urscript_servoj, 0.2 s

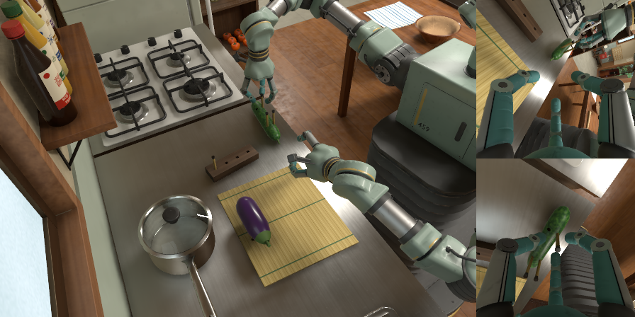R joints -10 110 17 112 -104 108 5, 357 -462 994, 0 0 -100, -97 23 0, 36, tips 0 -26 146, 22 13 147, -22 13 147. L joints 82 18 -72 101 -86 56 -42, 426 -166 1023, -18 -87 -47, -10 -46 88, 58, tips 0 37 147, 32 -19 147, -32 -18 147. Torso joints 277. Base. Camera 898 358 1770, -32 -60 -73, -83 55 -9
servoj([-0.1660, 1.9159, 0.2999, 1.9542, -1.8186, 1.8831, 0.0866]) # right
rq_move(191) # right
set_thumb([0.000, -0.026, 0.146]) # right
set_index([0.022, 0.013, 0.147]) # right
set_middle([-0.022, 0.013, 0.147]) # right
servoj([1.4308, 0.3077, -1.2637, 1.7621, -1.4960, 0.9827, -0.7292]) # left
rq_move(151) # left
set_thumb([0.000, 0.037, 0.147]) # left
set_index([0.032, -0.019, 0.147]) # left
set_middle([-0.032, -0.018, 0.147]) # left
set_torso([0.277])
set_base([0.000, 0.000, 0.0000])

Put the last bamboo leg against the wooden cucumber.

servoj([-0.1835, 1.9674, 0.3298, 1.9028, -1.7748, 1.8937, 0.0527]) # right
rq_move(190) # right
set_middle([-0.023, 0.013, 0.147]) # right
set_thumb([0.000, 0.037, 0.146]) # left
set_index([0.032, -0.019, 0.146]) # left
set_middle([-0.032, -0.018, 0.146]) # left
set_base([0.000, 0.000, -0.0002])
